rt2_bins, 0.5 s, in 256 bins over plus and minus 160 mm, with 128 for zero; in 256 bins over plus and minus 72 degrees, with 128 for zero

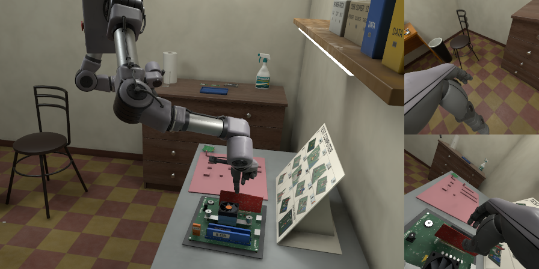R 368 -467 117, 8 10 -99, 55 83 13, 34, tips 15 22 124, 23 72 125, 5 72 125, -11 40 65, -27 38 58. L 219 359 139, 39 2 -92, 69 -67 27, 96, tips 15 12 123, 26 -105 124, 5 -106 125, -16 -106 122, -40 -102 103. Base. Camera -68 -1407 713, 28 88 -38, 96 -29 4

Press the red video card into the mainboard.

0 115 133 132 109 174 71 164 128 128 128 128 128 128 128 128 128 128 128 128 128 128 128 128 128 128 128 128 128 0 128 128 128 128 128 128 128 128 128 128 128 128 128 128 128 128 128 128
